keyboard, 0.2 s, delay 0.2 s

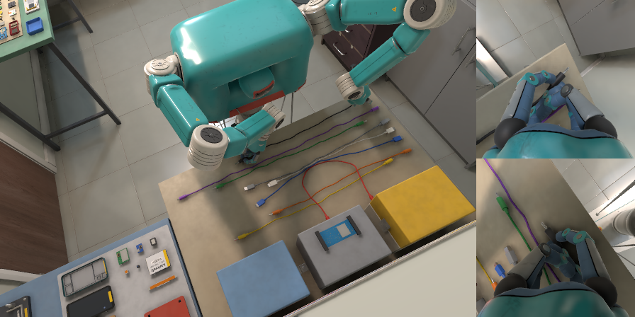R -107 1011 511, -51 82 -26, 72 57 39, 0, tips 0 24 80, 10 0 121, 0 -5 96, -9 0 118. L 347 995 732, 44 82 38, 61 -58 54, 0, tips 0 -24 79, 9 0 121, 0 5 96, -11 0 121. Base. Camera 1021, -11 89 45, 99 13 0

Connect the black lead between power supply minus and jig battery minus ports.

R> r5 s1
